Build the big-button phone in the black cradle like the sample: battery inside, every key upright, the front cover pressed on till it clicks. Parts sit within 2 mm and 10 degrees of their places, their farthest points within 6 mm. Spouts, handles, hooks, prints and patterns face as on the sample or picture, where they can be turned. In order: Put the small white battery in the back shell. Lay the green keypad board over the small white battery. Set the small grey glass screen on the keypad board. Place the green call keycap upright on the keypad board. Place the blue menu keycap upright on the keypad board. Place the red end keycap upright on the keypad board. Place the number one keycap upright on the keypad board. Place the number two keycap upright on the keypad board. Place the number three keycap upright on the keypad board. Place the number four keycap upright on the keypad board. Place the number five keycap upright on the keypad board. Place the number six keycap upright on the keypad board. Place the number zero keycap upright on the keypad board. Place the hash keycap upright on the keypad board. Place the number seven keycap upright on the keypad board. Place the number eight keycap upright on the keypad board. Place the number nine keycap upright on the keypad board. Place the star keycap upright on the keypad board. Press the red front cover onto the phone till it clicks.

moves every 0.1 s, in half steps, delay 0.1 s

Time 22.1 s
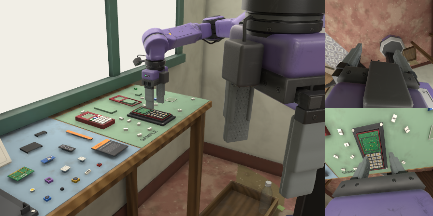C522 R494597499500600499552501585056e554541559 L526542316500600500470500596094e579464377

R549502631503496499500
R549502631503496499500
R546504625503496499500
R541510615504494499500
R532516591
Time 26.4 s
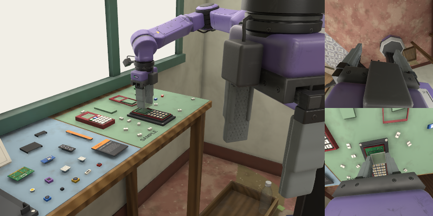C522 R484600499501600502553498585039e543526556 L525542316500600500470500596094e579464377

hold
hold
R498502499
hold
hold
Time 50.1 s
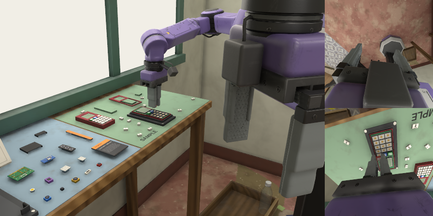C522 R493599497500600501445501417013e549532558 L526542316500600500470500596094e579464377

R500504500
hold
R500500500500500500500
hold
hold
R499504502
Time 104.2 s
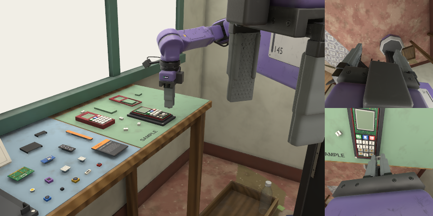C522 R505598493500600501541499591013e558542556 L525529316500600500470500596094e579452377

R494510485
R498508493498508499500
hold
R500502500
hold
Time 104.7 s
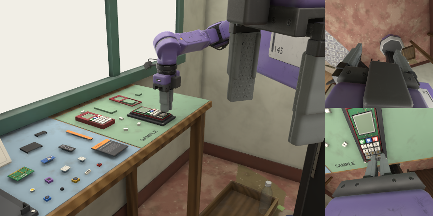C522 R503599490500600500554500584013e557544555 L526529316500600500470500596094e579452377

hold
hold
R500504500
R500508500
R500510500
R500510500
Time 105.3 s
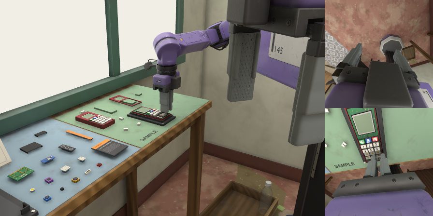C522 R504600490500600500554500584013e557544555 L526529316500600500470500596094e579452377

hold
hold
hold
R500500500500500500510
R500500500500500500505
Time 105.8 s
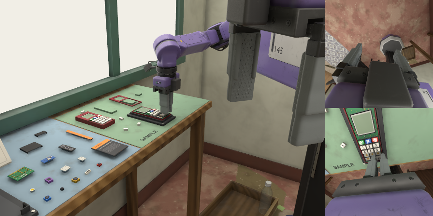C522 R503601490500600500554500584013e557545555 L526529316500600500470500596094e579452377

hold
hold
hold
Re489476507
Re478450514
Re471430516
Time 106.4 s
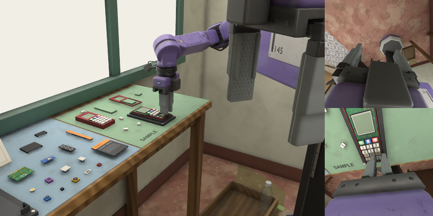C522 R503601490500600500554500584018e557544555 L526529316500600500470500596094e579452377

Re468424512
R500498500e470424509
R500488500e477438505
R498472499e490458505
R482460502500490500500e485456501
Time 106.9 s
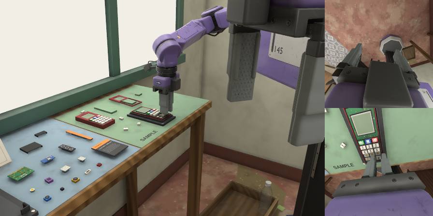C522 R503601491500600500554500584018e551529558 L526529316500600500470500596094e579452377

R464456507500476500500
R428466514500456500500e441396480
R397482518500436500500
R374496516500422500500
R364500515498416499500
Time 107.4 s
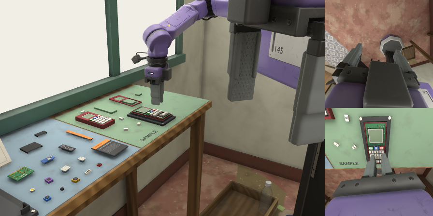C522 R493594493501600501534499594018e542512555 L526529316500600500470500596094e579452377

R361502518498416499500
R360500520497416501500
R361500523499416502500
R361502525499414502500
R361504525499414502500
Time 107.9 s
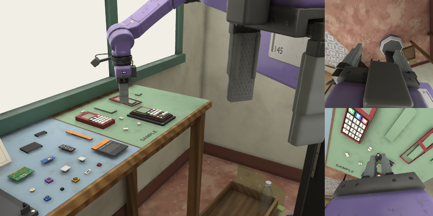C522 R464594497501600500472500596018e524499539 L526529316500600500470500596094e579452377

R361508525499416502500
R369516525499420502500
R380524525499426502500
R413530519499444502500
R447532514501466503500
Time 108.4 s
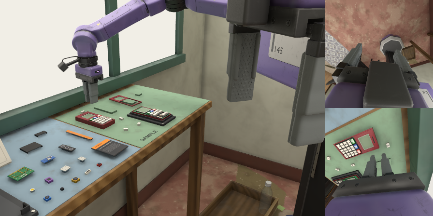C522 R435597501501600500422501562018e509508520 L526529316500600500470500596094e579452377

R477528511501484503500
R490518509
hold
R501504504
hold
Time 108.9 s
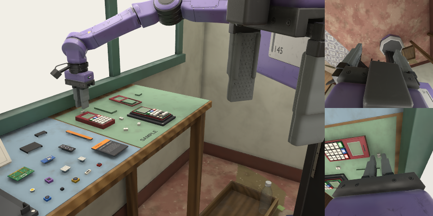C522 R428602502501600500413501549018e505517512 L526529316500600500470500596094e579452377

hold
hold
R499508502
R500516500500498500500
R500522500
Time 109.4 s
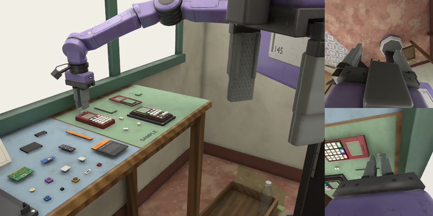C522 R428603503500600500413500549018e505517512 L526529316500600500470500596094e579452377

R500522500
R500516500
hold
hold
hold
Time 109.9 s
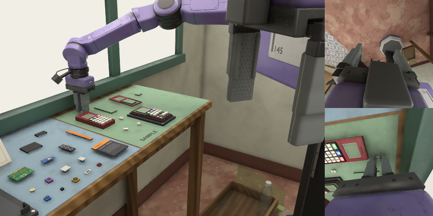C522 R428606503500600500412500548018e505520511 L526529316500600500470500596094e579452377

R500500500500500500490
hold
hold
hold
R503494499500500500497
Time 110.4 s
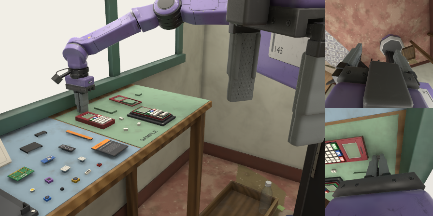C522 R428606503500600500412500548009e505520511 L526529316500600500470500596094e579452377

R503480499500500500506
R507464498
R521450494
R548454489500502500500
R582468481
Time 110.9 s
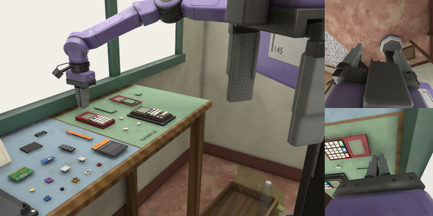C522 R430600502500600500412500548009e506515514 L525529316500600500470500596094e579452377

R608484473501504498500
R625494468
R630498466499504497500
R632500467
R632500467499504497500
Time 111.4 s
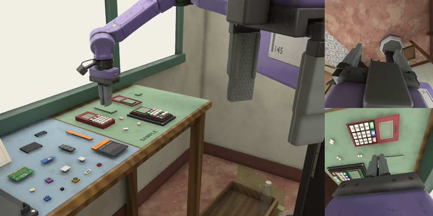C522 R453597496500600500414500550009e516502531 L526529316500600500470500596094e579452377

R631500468
R631500468501504498500
R631500468
R625502468501504498500e545508541
R613504471e539510534
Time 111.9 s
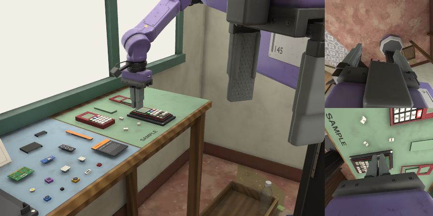C522 R481597489500600500415500552009e528501544 L526529316500600500470500596094e579452377

R590508478e529512527
R557510488500502500500e513510511
R529512495
R509510499
hold
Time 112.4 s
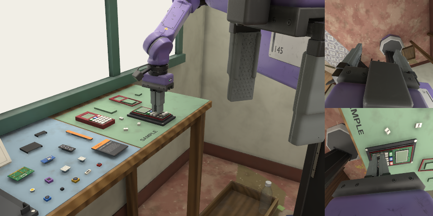C522 R496599486500600500416500554009e534503549 L526529316500600500470500596094e579452377

R500504500
hold
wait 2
R500502500
R502506501
R502510501
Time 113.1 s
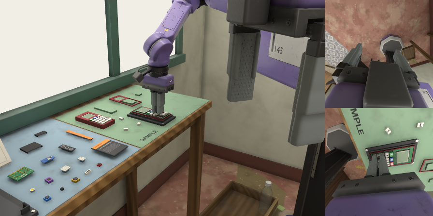C522 R496600486500600500416500554009e533503549 L526529316500600500470500596094e579452377

R500510500
hold
hold
hold
R502500501500500500510
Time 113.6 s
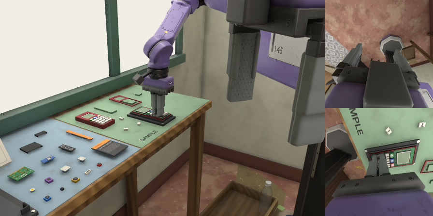C522 R496601486500600500416500554009e533504548 L526529316500600500470500596094e579452377

R502500501500500500505
hold
hold
hold
R500492500
R498484499
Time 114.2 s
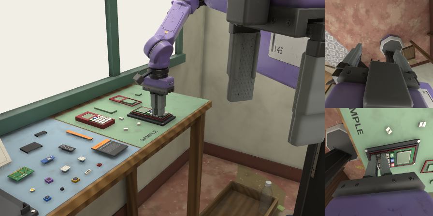C522 R497601486500600500416500554014e533504548 L526529316500600500470500596094e579452377

R487478500
R472478501500502500500
R441484505501506498500
R413492508500508500509
R391500510500510500500
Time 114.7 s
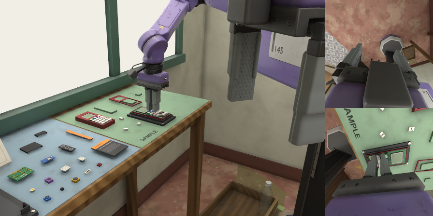C522 R488597486500600500417500556022e530501546 L526529316500600500470500596094e579452377

R383504509500510500500
R389508509500510500500
R404514508499508502500
R437518506499506502500
R465520503
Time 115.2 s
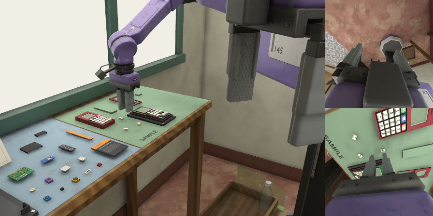C522 R467599488501600500421500561023e521500537 L525529316500600500470500596094e579452377

R487516502
R496512501
hold
hold
hold
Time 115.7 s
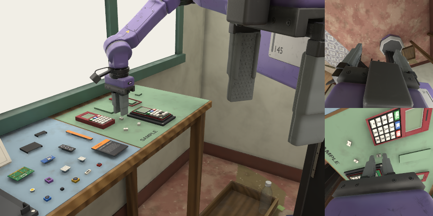C522 R464602488500600500421500562023e518502534 L526529316500600500470500596094e579452377

R502508501
R502518501
R502524501
R500524500
R500516500
hold
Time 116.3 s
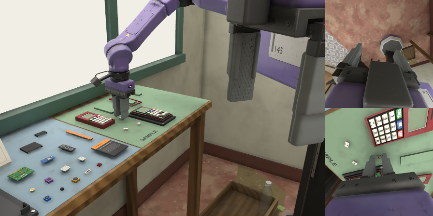C522 R465605488500600500421500562023e517503533 L526529316500600500470500596094e579452377

hold
hold
R500500500500500500488
hold
hold
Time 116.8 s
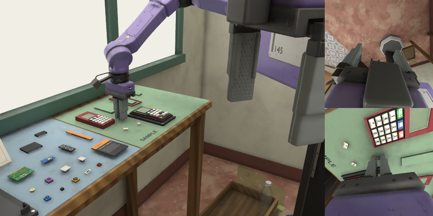C522 R465606488500600500421500562013e517503533 L526529316500600500470500596094e579452377

hold
R500498500500500500497
R500486500500500500506
R503472499500502500500
R511456499500514500500
R525450500500530500500
R551460500500560500500
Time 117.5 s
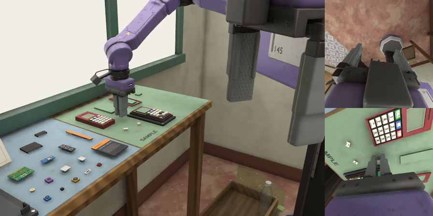C522 R465602488500600500423500564013e519502534 L525529316500600500470500596094e579452377

R571478501501586498500
R586492502501604498500
R590498501501612498500
R595500500500616500500
R593500500500616500500
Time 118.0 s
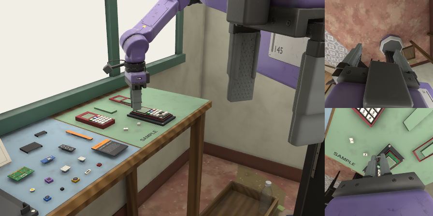C522 R480597489500600500474500596013e528502544 L526529316500600500470500596094e579452377

R587502500500608500500
R576504500501596498500
R555508500501568498500
R532512500501540498500
R513510500500518500500
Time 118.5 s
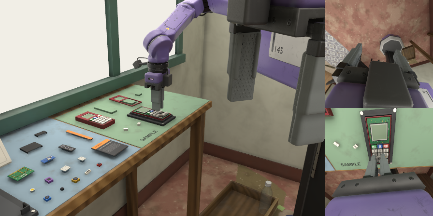C522 R497598489500600500547500588013e540511554 L526529316500600500470500596094e579452377

R504508499
hold
hold
hold
R500504500
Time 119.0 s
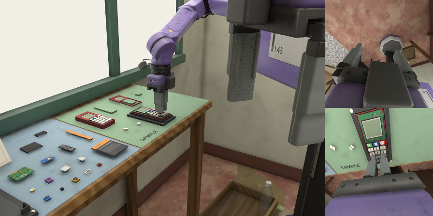C522 R499599489500600500554500584013e540512554 L526529316500600500470500596094e579452377

R498508499
R498510499
R498510499
hold
hold
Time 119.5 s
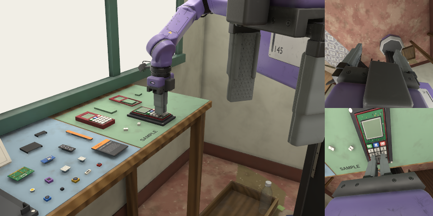C522 R499601489500600500554500584013e539511554 L526529316500600500470500596094e579452377

hold
R500500500
hold
R500500500500500500510
R500500500500500500505
hold
R500492500
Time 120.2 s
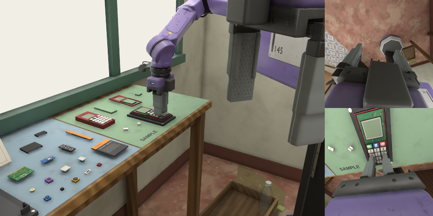C522 R499601489500600500554500584018e539511553 L526529316500600500470500596094e579452377

R498484499500498500500
R490478492500490500500
R477478486500480500500
R451486471502458501500
R428496457502438501505
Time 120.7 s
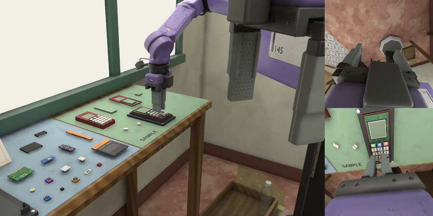C522 R496598487500600500547500588018e538510553 L526529316500600500470500596094e579452377

R418506449500428500500
R424514449498432499500
R447518463498452499500
R471520480498474499500
R489516494499490502500
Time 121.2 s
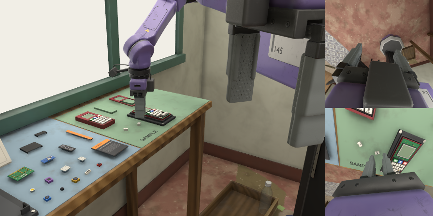C522 R481600478501600501505499600023e522500537 L525530316500600500470500596094e579452377

R498512499499496502500
hold
R500504500
hold
hold
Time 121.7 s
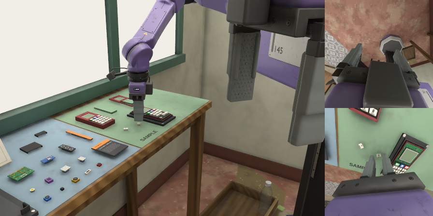C522 R481602478500600500502500600023e520501536 L526529316500600500470500596094e579452377

hold
R500508500
R500516500500502500500
R500522500
R500522500
R502516501
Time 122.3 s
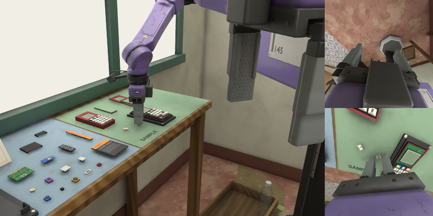C522 R481605478500600500502500600023e519502535 L526529316500600500470500596094e579452377

R500508500
hold
hold
R500500500500500500487
hold
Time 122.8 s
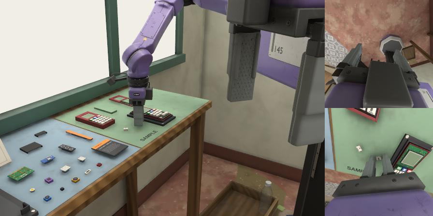C522 R481606478500600500503500600022e518502534 L526529316500600500470500596094e579452377

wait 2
R500498500500500500497
R500486500500500500506
R502472501
R514456509500510500500
R529450520500522500500
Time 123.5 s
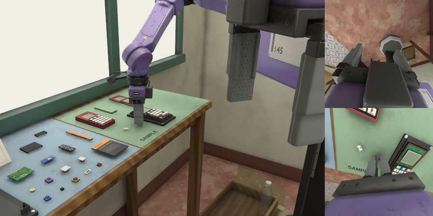C522 R481604478500600500503500600013e519502535 L525529316500600500470500596094e579452377

R555460542500542500500
R577478560501560498500
R588494566501568498500
R585502561501564498500
R563508538501548498500
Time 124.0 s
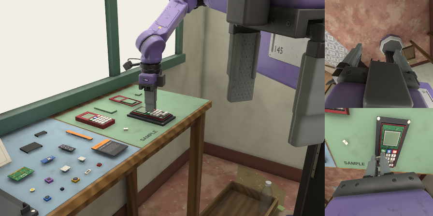C522 R494597488500600500539500592013e540511554 L526529316500600500471500596094e578452377

R540514518501528498500
R518512508503514499500
R507510504
hold
hold
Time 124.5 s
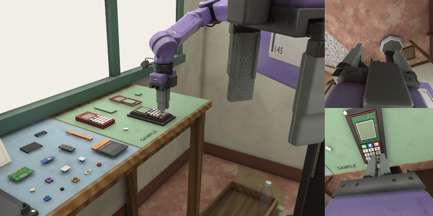C522 R501599492501600500554499584013e548521558 L525530316500600500470500596094e579452377

hold
hold
hold
R498504499
R498508499
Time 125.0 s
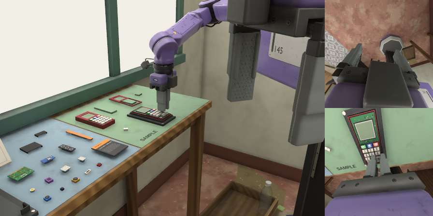C522 R501599492501600500554500584013e548521558 L526529316500600500470500596094e579452377

R500510500
R500510500
hold
hold
hold
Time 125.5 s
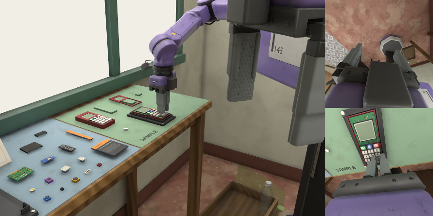C522 R501601492500600500554499584013e546519557 L526529316500600500470500596094e579452377

R501500498
hold
hold
hold
R500500500500498500510
R500500500500498500505
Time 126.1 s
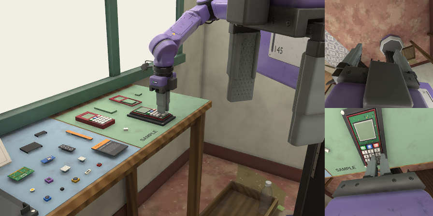C522 R501601492501600500554499584013e546518557 L526529316500600500470500596094e579452377

hold
hold
R500498500
R500490500
R499482497500502500500
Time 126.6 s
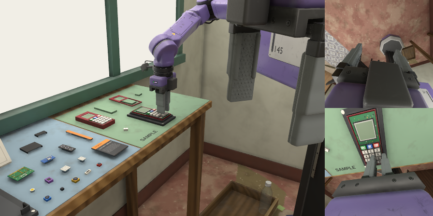C522 R501601492501600500554499584018e546518557 L526529316500600500470500596094e579452377

R487478489500512500500
R471478480500524500500
R443484457502546501500
R419492433500564500505
R405500413499576502500
